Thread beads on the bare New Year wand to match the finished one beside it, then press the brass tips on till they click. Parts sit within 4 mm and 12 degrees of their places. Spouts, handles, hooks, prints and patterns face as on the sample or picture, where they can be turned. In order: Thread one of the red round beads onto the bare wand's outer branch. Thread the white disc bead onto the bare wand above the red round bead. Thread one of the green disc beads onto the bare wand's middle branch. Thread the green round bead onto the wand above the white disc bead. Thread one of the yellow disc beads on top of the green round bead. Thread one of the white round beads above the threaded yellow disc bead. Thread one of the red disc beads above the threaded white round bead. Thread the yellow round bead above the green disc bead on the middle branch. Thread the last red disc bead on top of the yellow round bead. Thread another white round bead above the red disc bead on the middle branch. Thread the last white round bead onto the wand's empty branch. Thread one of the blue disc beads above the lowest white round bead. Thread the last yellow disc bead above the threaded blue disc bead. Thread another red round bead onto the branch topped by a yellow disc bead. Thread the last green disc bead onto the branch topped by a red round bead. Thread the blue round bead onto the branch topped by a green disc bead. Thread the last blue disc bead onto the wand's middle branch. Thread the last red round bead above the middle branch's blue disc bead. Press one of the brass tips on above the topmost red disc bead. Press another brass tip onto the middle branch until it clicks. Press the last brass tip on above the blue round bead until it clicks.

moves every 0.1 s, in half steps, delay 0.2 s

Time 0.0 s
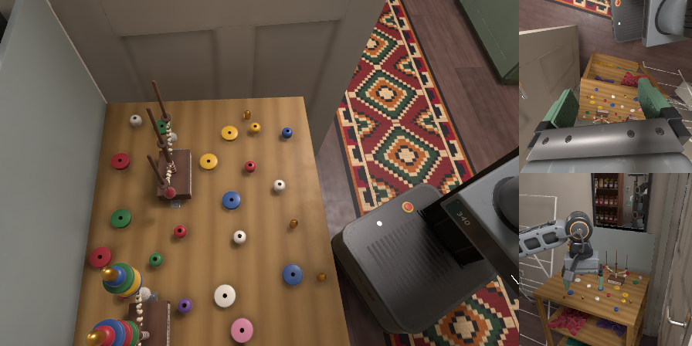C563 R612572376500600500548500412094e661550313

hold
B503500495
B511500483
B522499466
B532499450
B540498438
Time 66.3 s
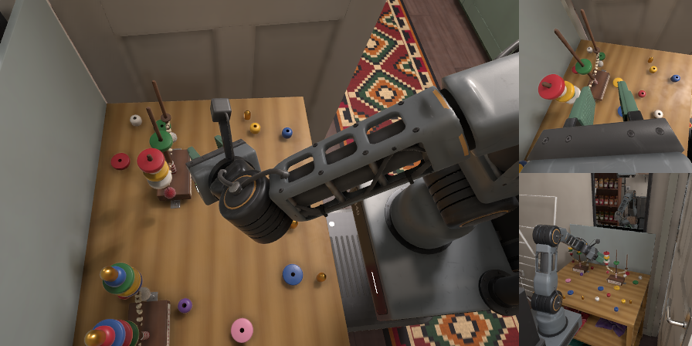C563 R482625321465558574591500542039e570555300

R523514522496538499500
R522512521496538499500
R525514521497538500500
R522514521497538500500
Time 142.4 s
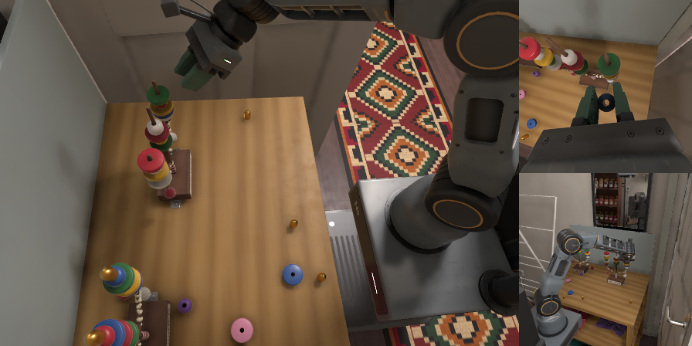C563 R464619357436571471459500591025e564560326

R477480498
R493494499
hold
hold
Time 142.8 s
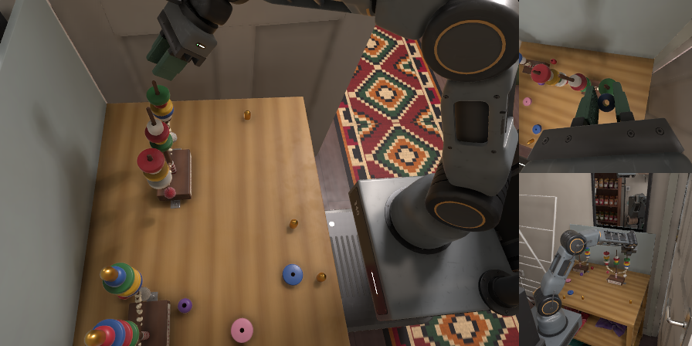C563 R458614356436571471458500591025e561562327

R500500500
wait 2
R481500491
R464502482
R467506482
R480510489
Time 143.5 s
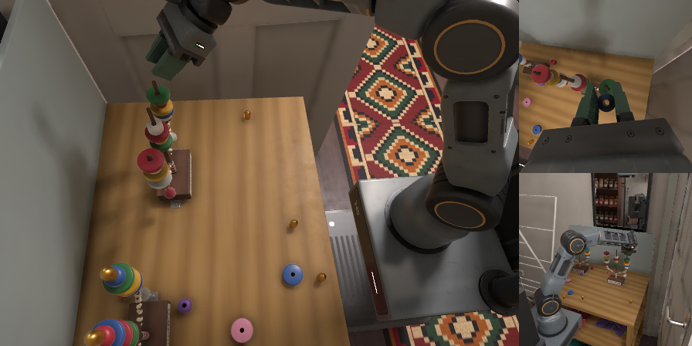C563 R456614354436571471458500591025e559563327

R491514495
R496520499
R499530501
R501536501
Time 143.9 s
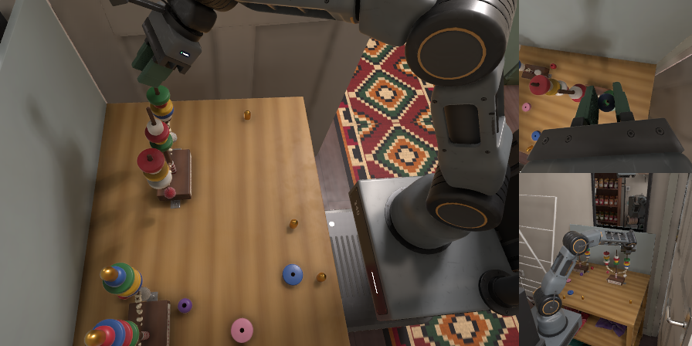C563 R452616352436571471458500591025e557564327

R500536500
R500528500500500500511
R500516500
R501506501
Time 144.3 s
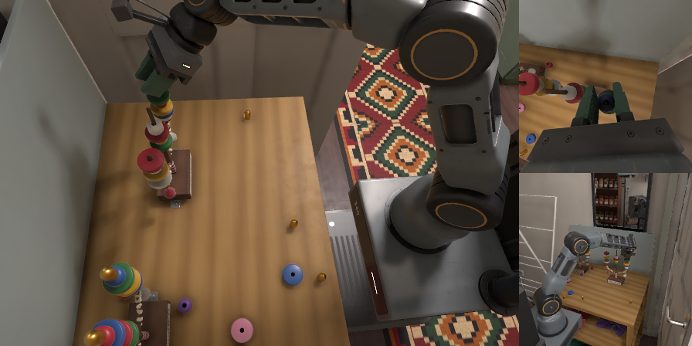C563 R452623352436571471458500591025e555565327

hold
R500500500
hold
hold
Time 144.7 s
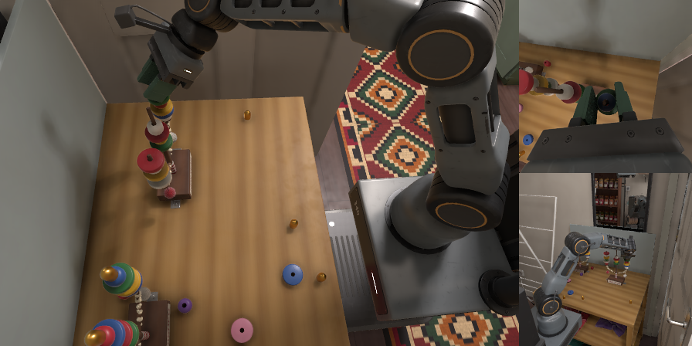C563 R452625352436571471458500591036e555565328

hold
R519498507500498500500
R538498512500496500500
R561498511500490500500
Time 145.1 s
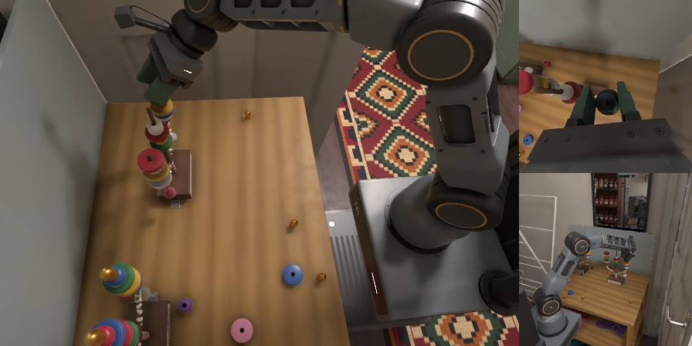C563 R453625353436571470458500591036e556565328

R572504503500482500520
R576512487500472500500
R573518473500466500500
R564522459500462500500
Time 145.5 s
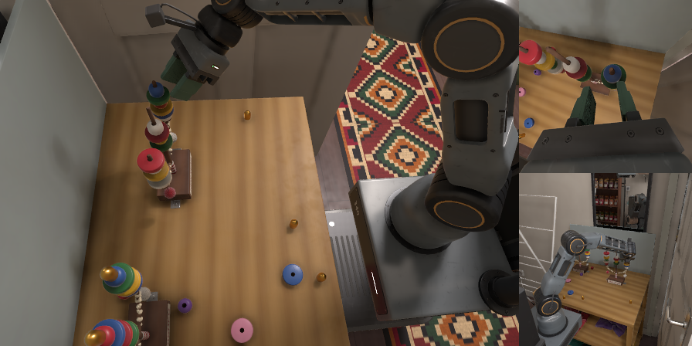C563 R467625353440571463447500585036e563561327

R557524452500460500500
R551528446500460500500
R547530445499460499500
R545530444499460499500
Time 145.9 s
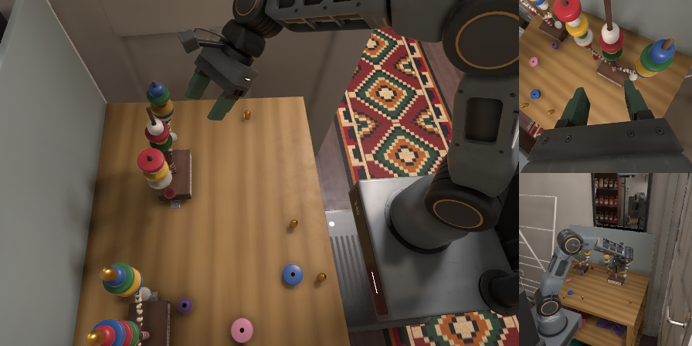C563 R479630344452571448426499568056e566559326

R544528445500460500500
R541528445500462500500
R540528444500462500500
R540530444500460500500
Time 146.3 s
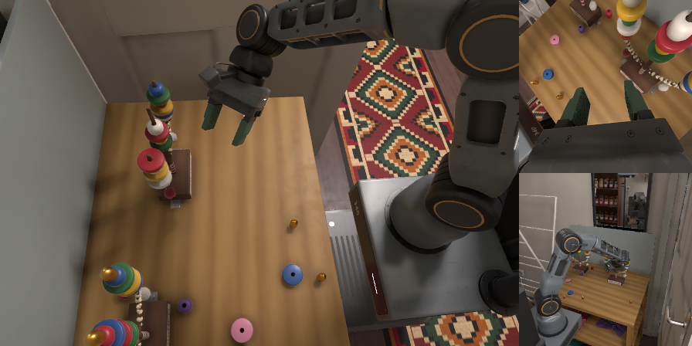C563 R488637332468570437410499544056e566559324

R538528445499460499500
R538530445500462497500
R538530445500462500500
R538530445500462500500
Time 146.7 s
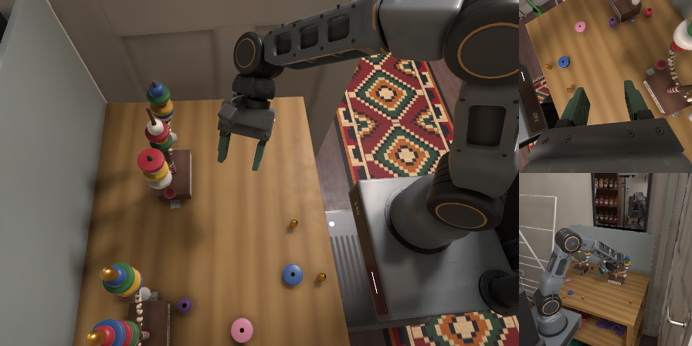C563 R496643320488571430402500517056e564559322

R537530447500462500500
R537530447500462500500
R537530447500462500500
R537530447500462500500
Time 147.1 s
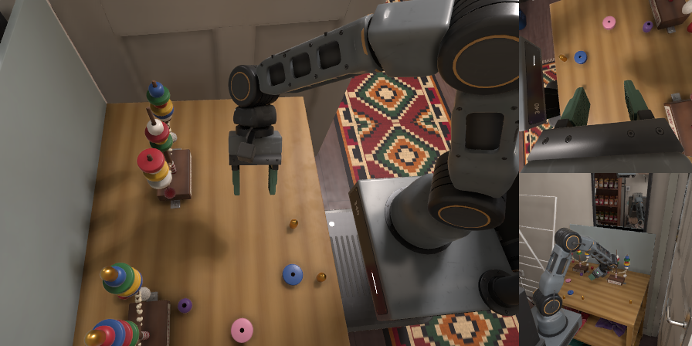C563 R504649308507571430401499490056e561560319

R537530447500462500500
R538530448500460500500
R537532450500460500500
R537532450500462500500
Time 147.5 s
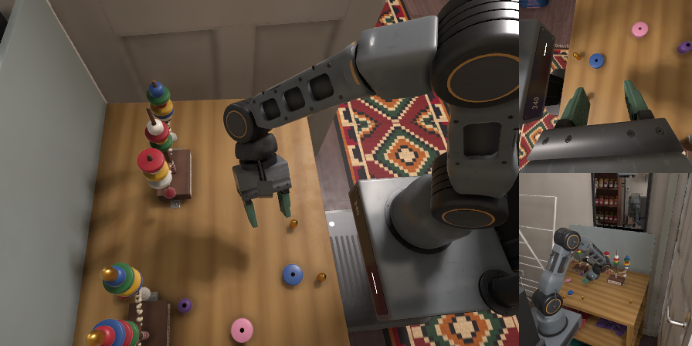C563 R512656297526571434407499462056e557561315

R536534448501462499500
R536534448500462500500
R534536450500462500500
R536538451500462500500
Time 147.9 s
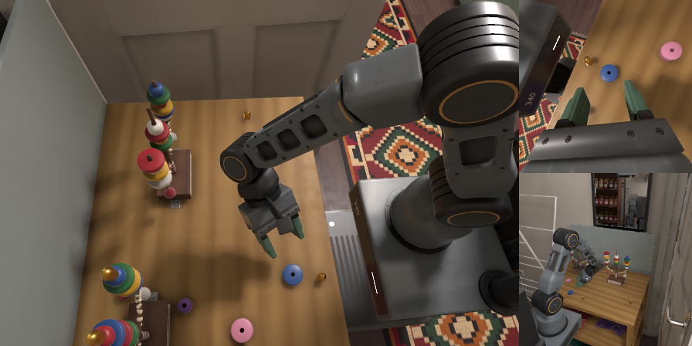C563 R519663286544571445422500438056e553563309

R534542452500464500500
R525542465500474500500
R515538478500484500500
R507522490500492500500
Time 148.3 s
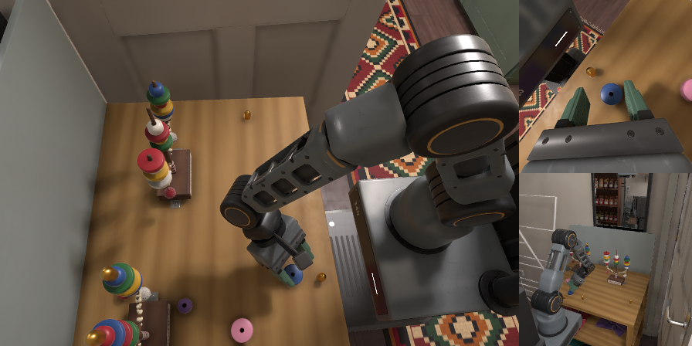C563 R526671277556571457439500420056e547567301

hold
R500500500
hold
hold
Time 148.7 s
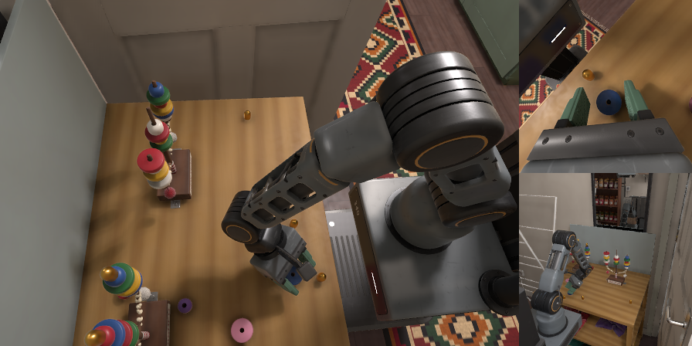C563 R527674275558571459442500418056e546569300

R497510500
R497522500
R497522500
R499514501
hold
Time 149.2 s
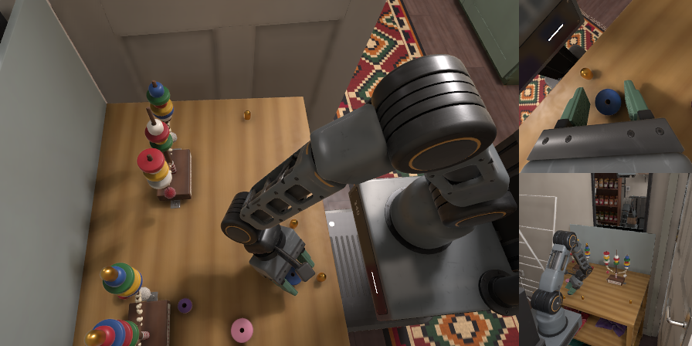C563 R526677275558571459442500418056e543571300

hold
R500500500500500500460
R500500500500500500460
R500500500500500500460
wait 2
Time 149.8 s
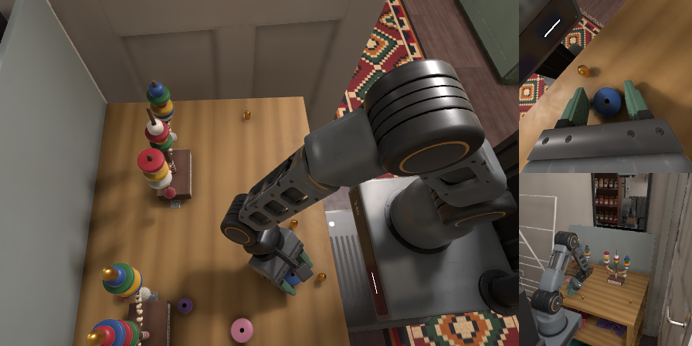C563 R526678275558571459442500418056e543571300

R500500500500500500460
R500500500500500500490
R500500500500500500490
R500500500500500500490
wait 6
R497480503500504500500
R490460510500510500500
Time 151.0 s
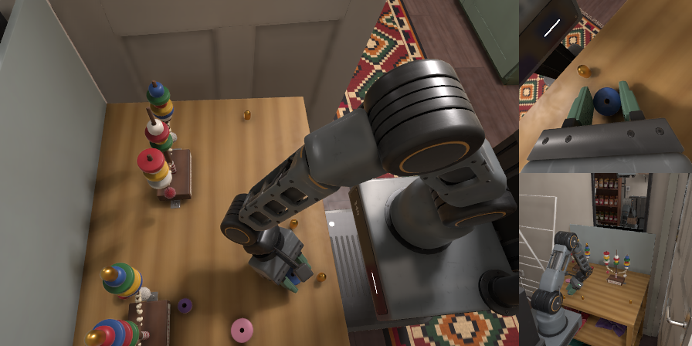C563 R526678275558571459442500418042e543571300

R476442522500520500500
R464438532499530499500
R458440538500536500500
R459444541500538500500
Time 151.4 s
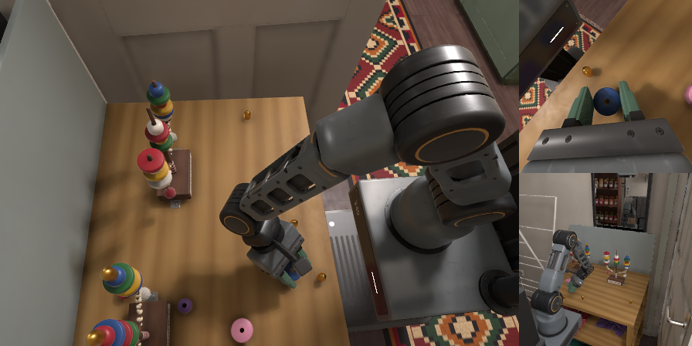C563 R523670278553571454434500425042e549566304

R457448539500540500500
R457452539500538500500
R456452541500538500500
R456452541500538500500
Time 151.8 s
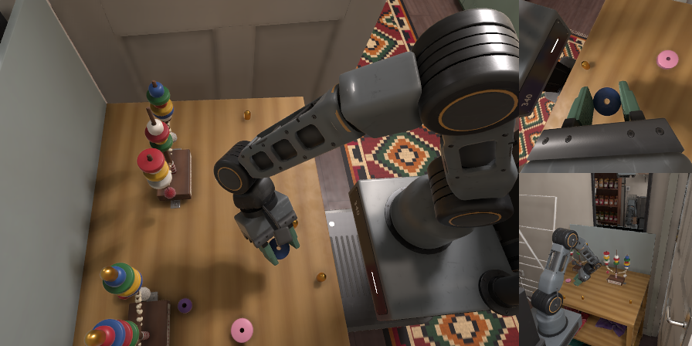C563 R514658287538571440416500446042e555562310

R456454541500538500500
R456456541500538500500
R457456542500538500500
R456456541500538500500
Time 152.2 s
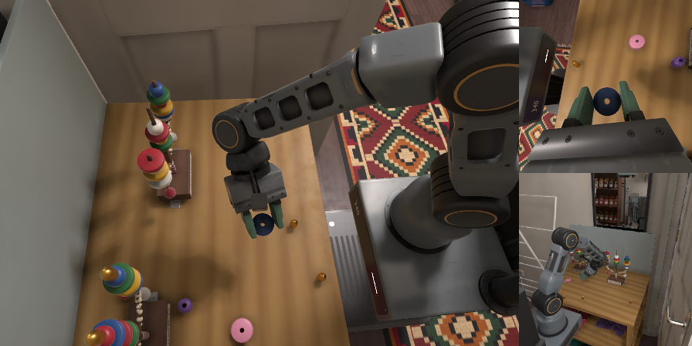C563 R505648296520571432404500471042e560559314

R454456542500540500500
R453456544500540500500
R456456543500538500500
R456456543500538500500
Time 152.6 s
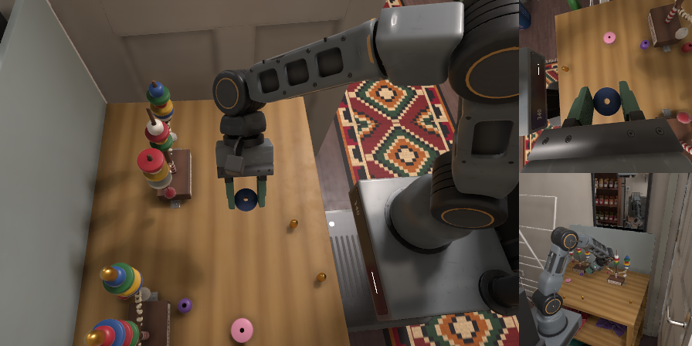C563 R496639305501571429400500499042e564558317

R454458542500538500500
R454458545500538500500
R454456545500538500500
R454456545501540501500
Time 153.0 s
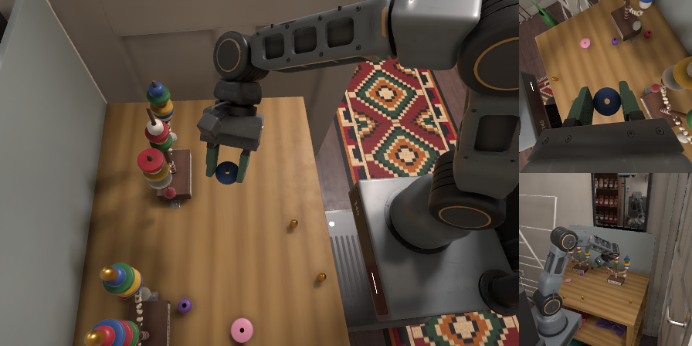C563 R486630314481571432404501527042e566557318

R453456544501540501500
R452458545500538500500
R452460545500538500500
R450460546500538500500
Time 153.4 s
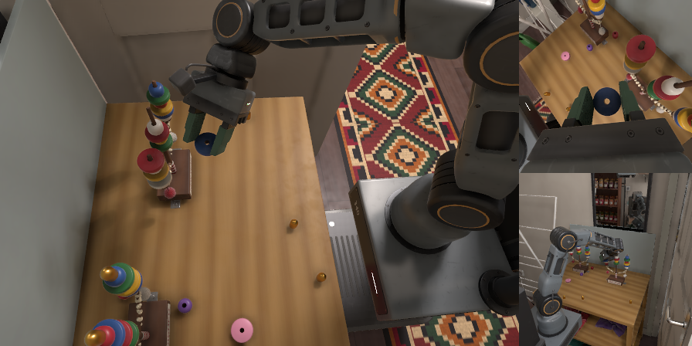C563 R477620324463571440415500553042e567557319

R450460544501538501500
R450462544501538501500
R460470534500530503500
R472478523499522501500
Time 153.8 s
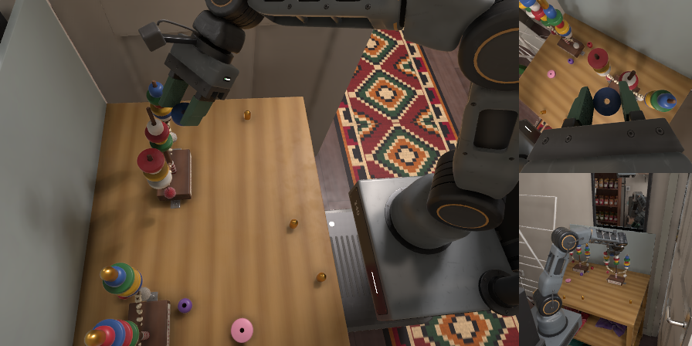C563 R466612333448571452432500574042e566558320

R485490513500512500500
hold
R500500500
hold
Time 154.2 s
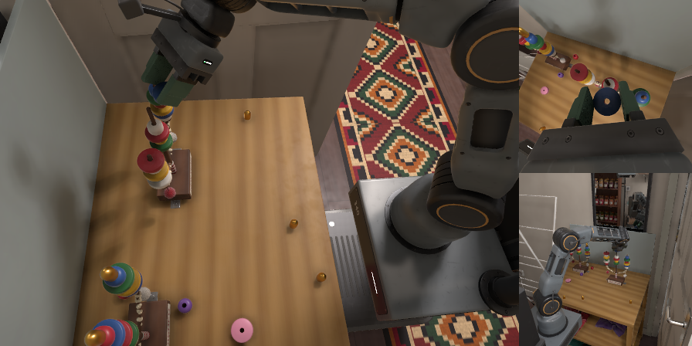C563 R461608338442571460443500582042e565558321

hold
R483500489
R467500477
R463502475
R471502481
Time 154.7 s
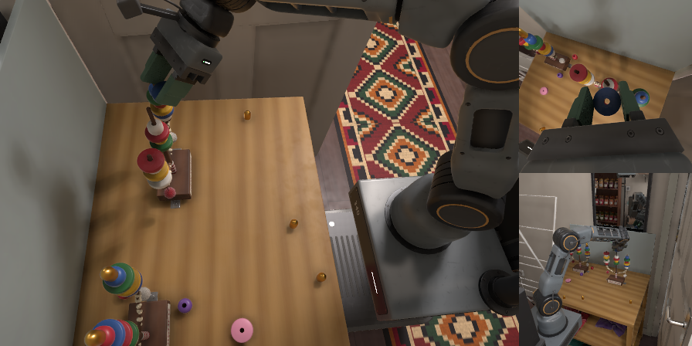C563 R459608336442571460443500582042e563559320

R483504489
R491508495
R497514497
R500520500
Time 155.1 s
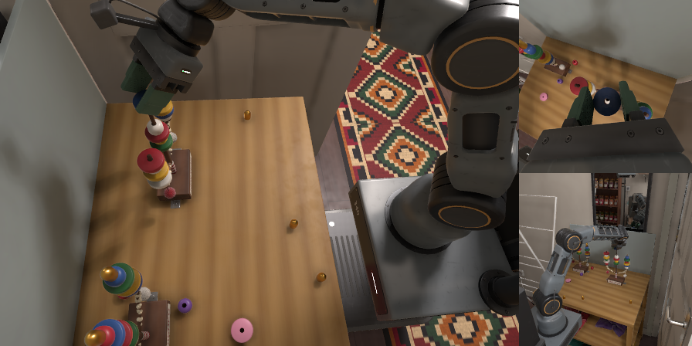C563 R454609333442571460443500582042e560560320

R500528500
R500536500
R500542500
R500538500
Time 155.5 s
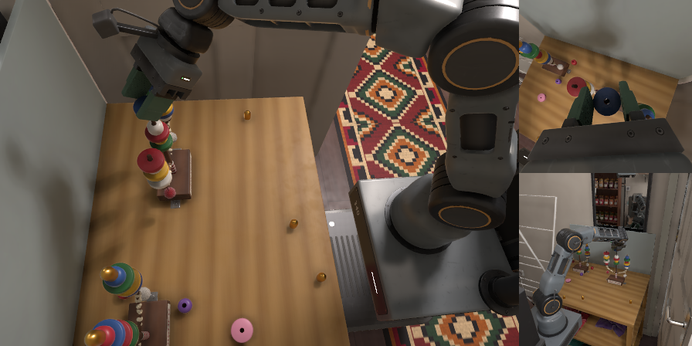C563 R454614333442571460443500582042e559561321

R500530500
R500522500500500500511
hold
R500502500
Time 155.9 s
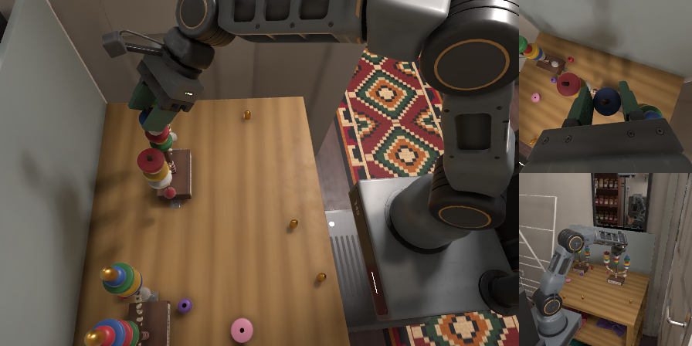C563 R454621333442571460443500582042e558562321

hold
hold
hold
hold
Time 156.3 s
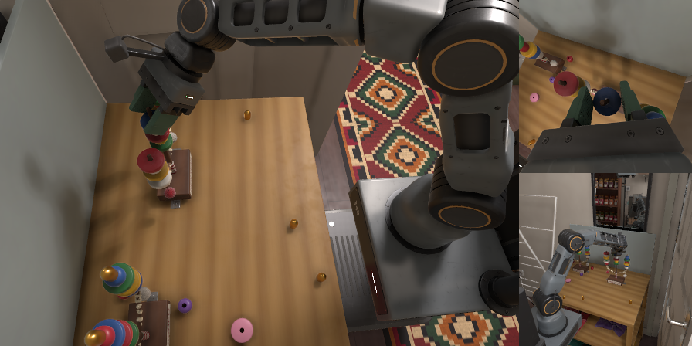C563 R454622333442571460443500582053e558562321

hold
R514496508
R532492516501498499500
R547478517503494497500
R551468507504488496480
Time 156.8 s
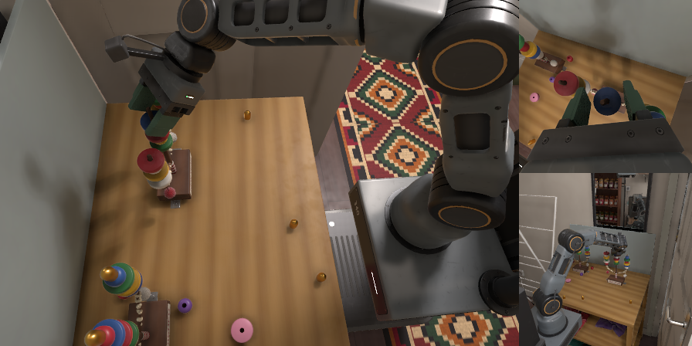C563 R455621334442571460443500582053e560561321

R543458483507480493500
R527454460508474491500
R503464439511470491500
R484480427512468490500
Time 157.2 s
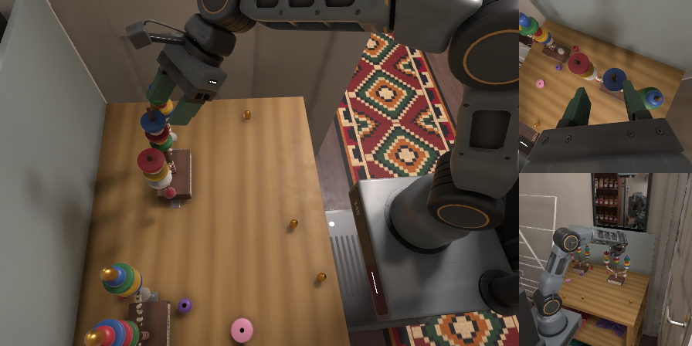C563 R465614333449574457434499576049e566558319

R466500420511466488500
R456514419511466488500
R451528421511466491500
R450536422513466493500
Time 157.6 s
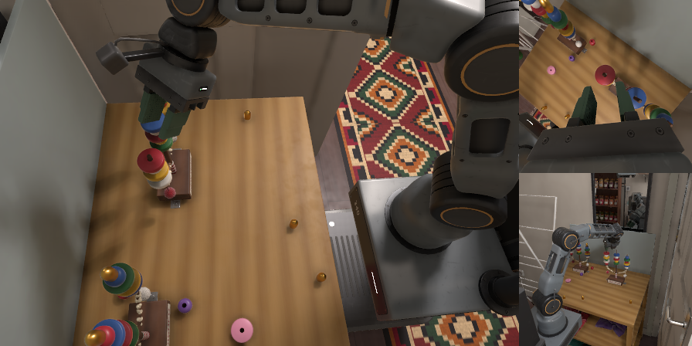C563 R460611318466581453418499558033e557562316

R447548425513466495500
R449558429513466495500
R455568435511468497500
R459576439510468498500
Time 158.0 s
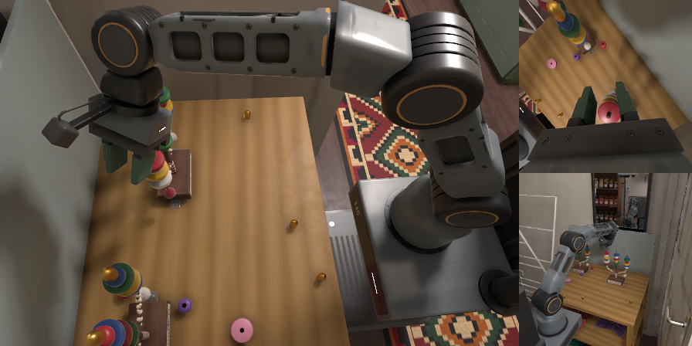C563 R450619302482587455407499536033e541573312

R465584444508468500500
R469590448510468501500
R476594452509470503500
R482594455507472504500
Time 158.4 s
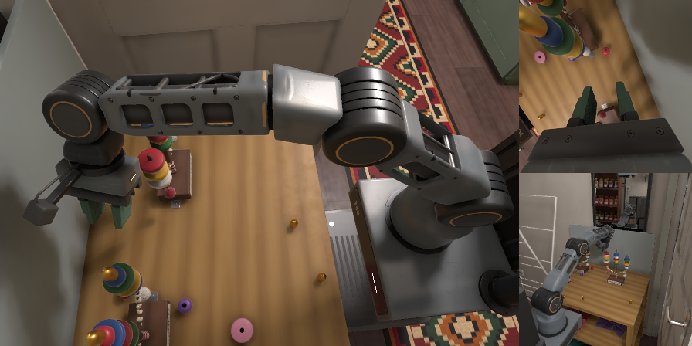C563 R441636289494591459401499513033e528589306

R488594455506472506500
R490596455506472506500
R496596455506472506500
R498594456504474507500
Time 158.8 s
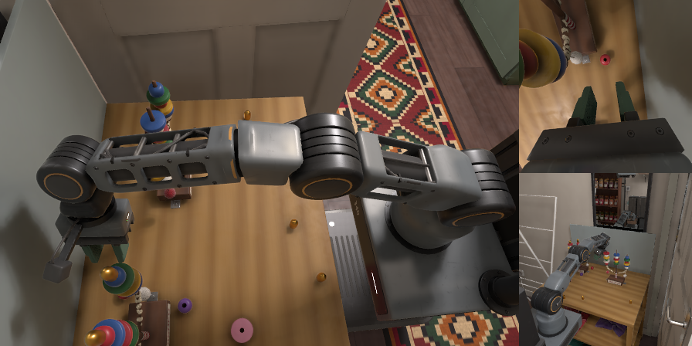C563 R438656279500593463400496491033e522603301

R501574465503478508500
R501550476503486506500
R501522487500492503500
hold
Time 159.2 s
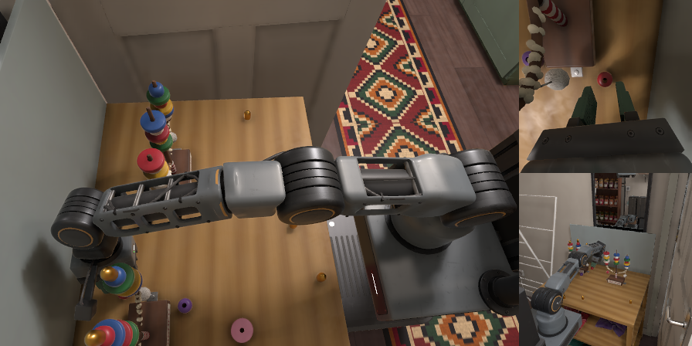C563 R438674271502594466404492474033e520612296

R500500500500500500500
hold
hold
hold
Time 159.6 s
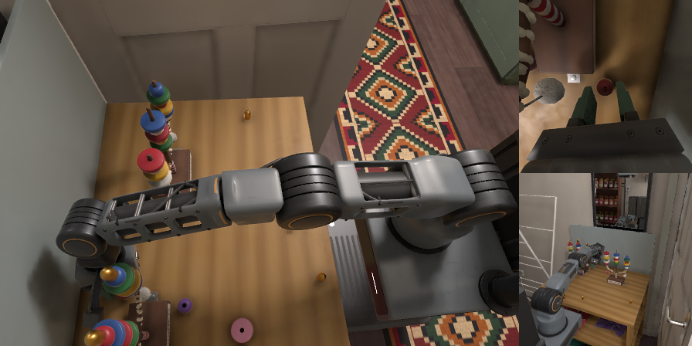C563 R438676270502594467404492472033e520613296

R501506496497498500500
R503514491497494500500
R503520489497492497500
R504520487498494496500
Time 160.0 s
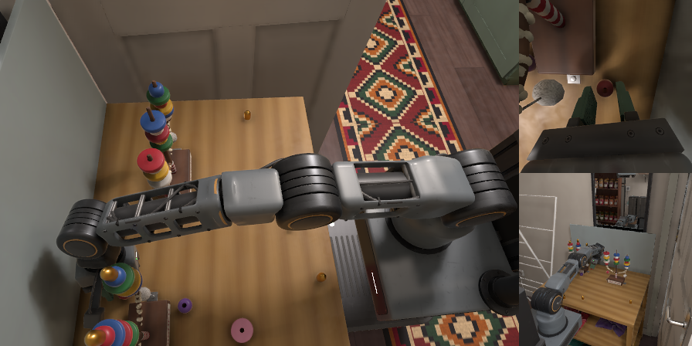C563 R438677269503594466405492470033e519614296

R503514491
hold
hold
R499500501500500500467
